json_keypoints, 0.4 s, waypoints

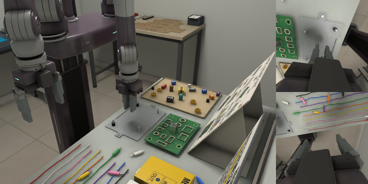R 299 -427 244, 0 1 -100, 0 -100 -1, 94. L 337 -93 74, 0 -1 -100, -100 4 0, 21. Base. Camera 833 -740 606, -50 71 -50, 82 57 -2
{"right": {"points": [298.8, -428.3, 363.6, 298.5, -370.4, 244.0, 298.6, -484.4, 243.2]}, "left": {"points": [336.7, -92.1, 194.0, 316.7, -92.5, 74.0, 357.7, -94.1, 74.1]}, "base": [0.0, 0.0, 0.000]}

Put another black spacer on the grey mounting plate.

{"right": {"points": [299.3, -428.4, 363.5, 299.0, -370.6, 243.9, 299.1, -484.6, 243.1]}, "left": {"points": [418.8, 25.0, 191.7, 400.6, 15.0, 71.7, 437.5, 33.3, 71.7]}, "base": [-0.1, 0.0, 0.000]}
